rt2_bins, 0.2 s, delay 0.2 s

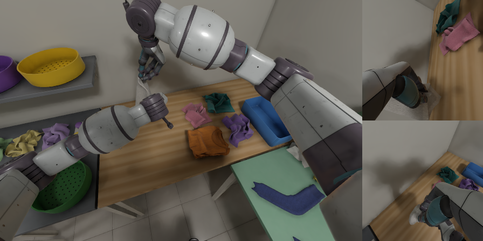R 711 87 343, 1 59 -81, 48 -71 -51, 0, tips 22 51 154, 30 68 156, 6 62 155. L 692 80 148, 36 50 -78, -86 51 -6, 0, tips 21 -47 154, 30 -63 155, 5 -61 154. Base. Head -7 51. Camera 156 -9 694, 62 -8 -78, -12 -99 0

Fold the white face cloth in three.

0 128 126 127 119 123 144 255 128 128 128 128 128 128 128 128 128 121 132 132 119 132 126 255 128 128 128 128 128 128 128 128 128 128 128 128 128 128
